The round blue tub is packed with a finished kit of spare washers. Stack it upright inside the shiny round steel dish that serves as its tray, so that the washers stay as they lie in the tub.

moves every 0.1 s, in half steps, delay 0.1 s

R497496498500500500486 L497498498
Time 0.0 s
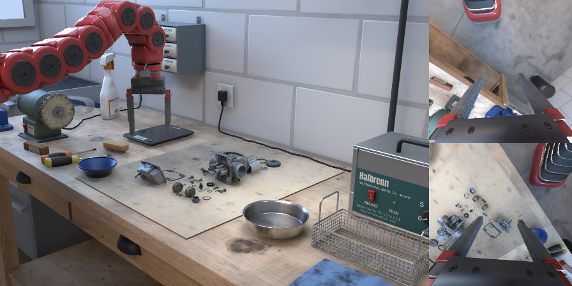C518 R460591559500600500400500503080e430529520 L268582627500600500400500503080e250519582

R492500512501500498500
R487502530501498496478
R483506566501496491500 L499498497
R484508600502492487486
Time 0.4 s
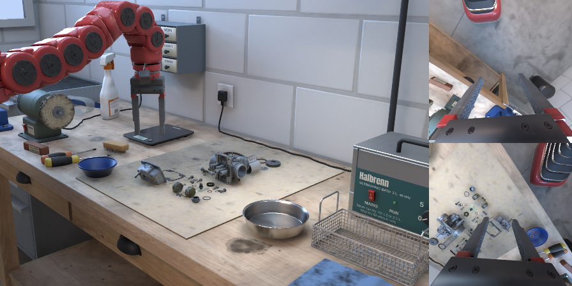C518 R459591561501600500400501503053e429529521 L268581627500600500400500503080e250519582

R481510624502490479500
R473510635503488473486e450500601 Le499500502
R468508613503488473500 L497498498
R468504582505490477500
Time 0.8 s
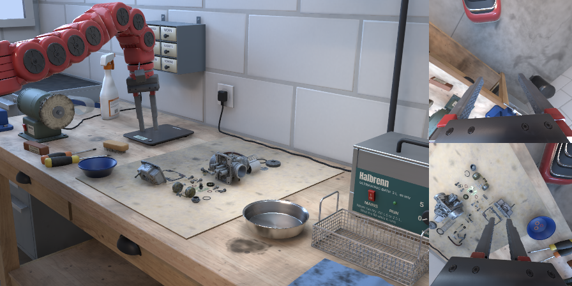C518 R456594581511599501401511497026e425527535 L268582627500600500400500503080e250519582

R475498556503488481500
R480496537503492485500 L498496496
R480500530503494488500e436598556 Le501498503
R478504526502496489500e429612561
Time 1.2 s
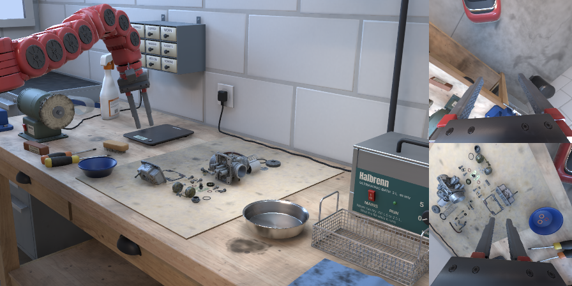C518 R452594591521598503403522492026e418528543 L267581627500600500400500503080e250519582

R477508523504498491500e420618562
R474514514501502491500e415598564
R458516520500500486500e389582570
R442512534500494478500e364570575
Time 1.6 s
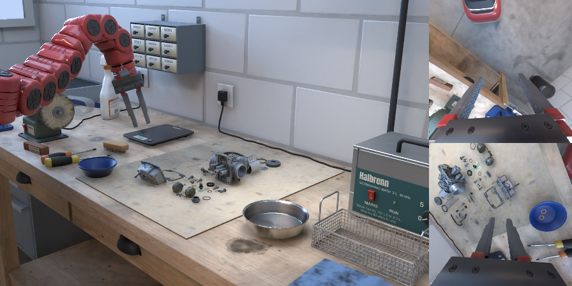C518 R449595596527596506404527489026e407542551 L268582627500600500400500503080e250519582

R425512541502490472500e337570577
R403514539503488471500e313568566
R383518528500488471500e301566555
R368524511498490477500e299564535
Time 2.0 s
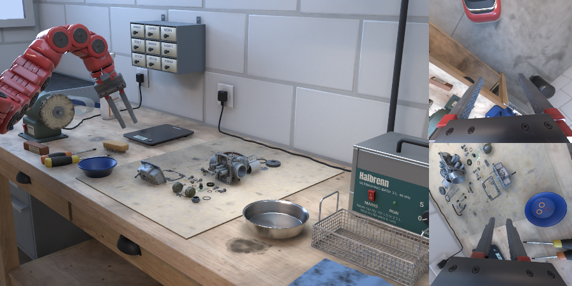C518 R439597603538592509409539486026e384553562 L268581627500600500400500503080e250519582

R361530492497494483500e316566525
R362536476498496489500e336562502 Le499496502
R368544468e352556481 Le499496502
R382558453
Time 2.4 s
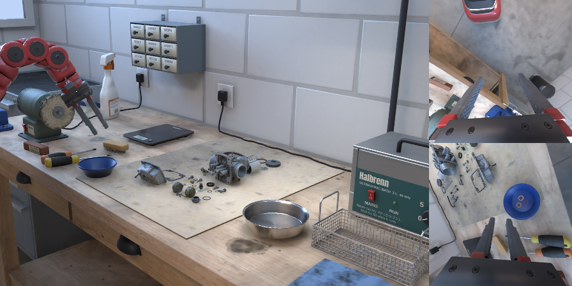C518 R415602603547588512414548481026e353563567 L267581627500600500400500503080e250519582

R401570439
R429566437
R455556441
R479532462e476530475
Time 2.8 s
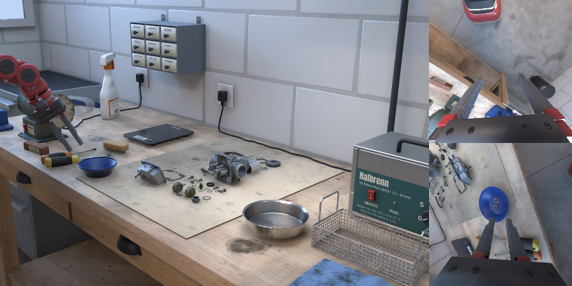C518 R399613595547587512415549481026e333571559 L267581627500600500400500503080e250519582

Re492520490
R498502492
hold
hold
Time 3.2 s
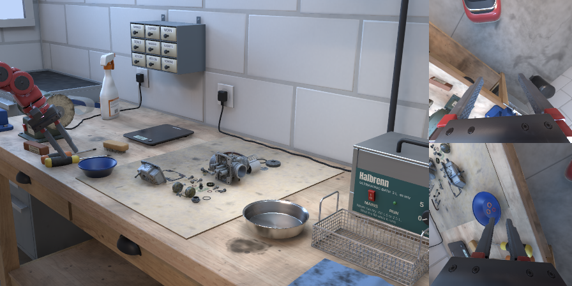C518 R398616591547587511415549481026e329575555 L267581627500600500400500503080e250519582

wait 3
R501496498
hold
hold
R513512499
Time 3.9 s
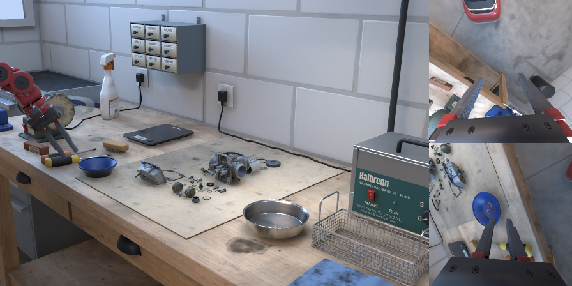C518 R398616591548587511415549481026e329574555 L267581627500600500400500503080e250519582

R525530502
R537550505499502502500
R540558505
R531550504
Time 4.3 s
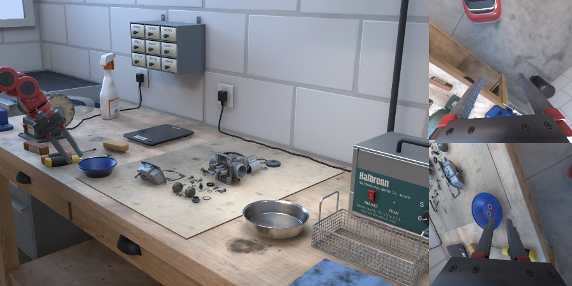C518 R402621592548587511415549481026e332577555 L267581627500600500400500503080e250519582

R521536502
R510518499
hold
hold
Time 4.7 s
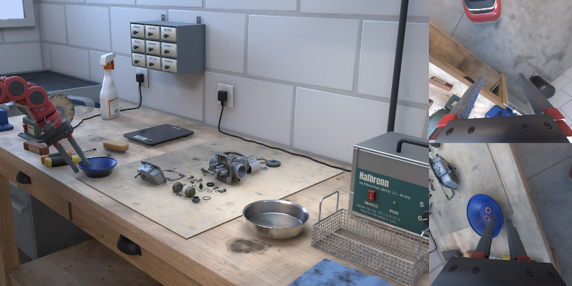C518 R405627593547588510414548481026e337581555 L268581627500600500400500503080e250519582

R501496498501500498496
hold
hold
R501498498500500500496
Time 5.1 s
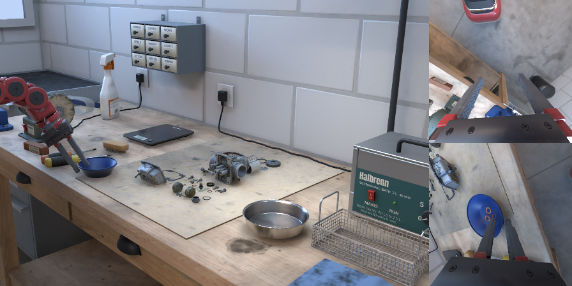C518 R405627593548587510415549481022e336581555 L267581627500600500400500503080e250519582

hold
R501498498502500501496
hold
R499498497500500500497
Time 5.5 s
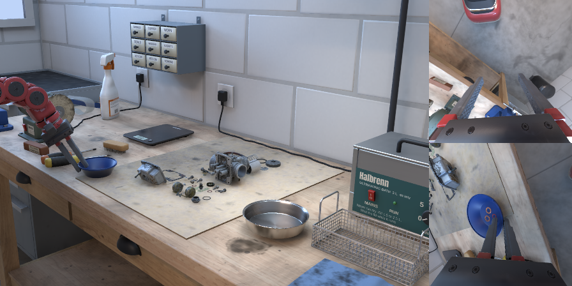C518 R405627593547587510415548481014e337581555 L267581627500600500400500503080e250519582

hold
R498498499500500500497
hold
R501498498500500500497
